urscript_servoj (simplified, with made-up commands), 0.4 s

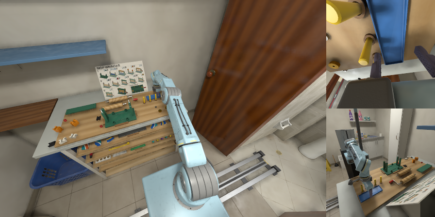R joints 10 73 15 33 -42 88 -117, 781 -79 907, 2 -3 -100, 100 0 2, 69. Torso joints 553. Base. Camera 15 156 1543, 65 -25 -72, -35 -94 0
servoj([0.1679, 1.2787, 0.2599, 0.5707, -0.7351, 1.5396, -2.0360])
rq_move(11)
set_torso([0.553])
set_base([0.000, 0.000, 0.0000])

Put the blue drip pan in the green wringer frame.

servoj([0.1631, 1.3248, 0.2571, 0.5058, -0.7382, 1.5994, -2.0777])
set_base([0.000, 0.000, 0.0001])
